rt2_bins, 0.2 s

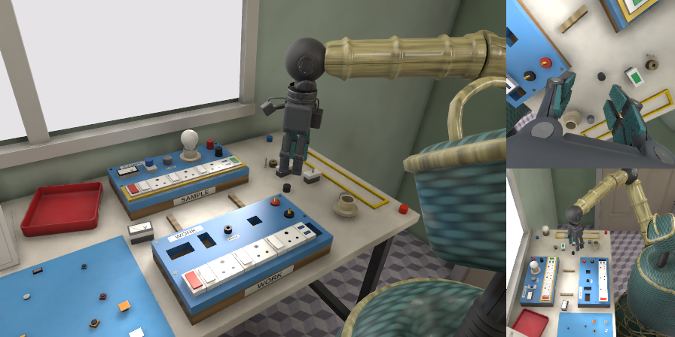R 551 -8 108, -1 0 -100, 81 -59 -1, 61. Camera -81 334 509, 80 -30 -52, -32 -94 5

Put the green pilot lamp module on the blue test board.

0 162 121 122 127 128 82 117
